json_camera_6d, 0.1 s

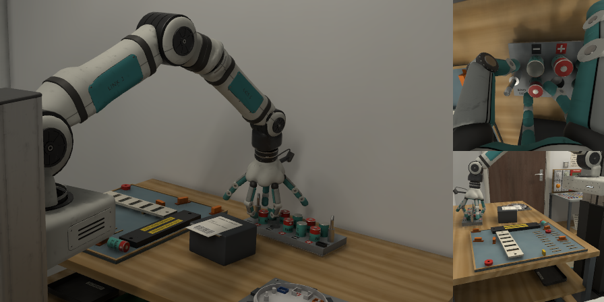R 98 151 1750, -1 90 44, -13 44 -89, 53, tips 0 -35 146, 105 -34 136, 21 27 146, -21 28 146, -103 -34 137. Base. Camera 644, 4 -97 -26
{"arm": {"position": [0.098, 0.151, 1.750], "rotation": [0.991, 0.069, -0.111, -0.130, 0.436, -0.890], "gripper": 0.053, "thumb": [0.000, -0.035, 0.146], "index": [0.105, -0.034, 0.136], "middle": [0.021, 0.027, 0.146], "ring": [-0.021, 0.028, 0.146], "little": [-0.103, -0.034, 0.137]}, "base": [0.000, 0.000, 0.000]}

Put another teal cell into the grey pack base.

{"arm": {"position": [0.099, 0.140, 1.746], "rotation": [0.991, 0.069, -0.111, -0.130, 0.436, -0.891], "gripper": 0.064, "thumb": [0.000, -0.039, 0.147], "index": [0.113, -0.037, 0.130], "middle": [0.023, 0.033, 0.147], "ring": [-0.023, 0.032, 0.147], "little": [-0.112, -0.037, 0.130]}, "base": [0.000, 0.000, 0.000]}
